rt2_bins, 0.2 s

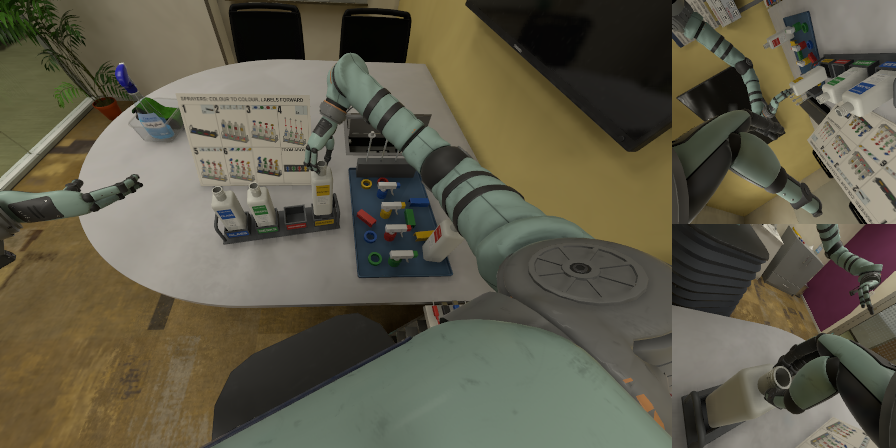R 521 -184 240, -4 1 -100, -35 94 2, 18, tips 13 24 104, 20 55 105, 5 53 104. L 516 224 341, 87 -35 -34, 37 93 0, 81, tips 13 10 103, 18 -89 104, 3 -90 105. Base. Head -24 53. Camera 104 -29 650, 49 -24 -84, -40 -92 3

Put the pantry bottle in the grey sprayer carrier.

0 128 128 127 127 127 131 247 128 128 128 128 128 128 128 128 128 128 128 128 128 128 128 0 128 128 128 128 128 128 128 128 128 128 128 128 128 128
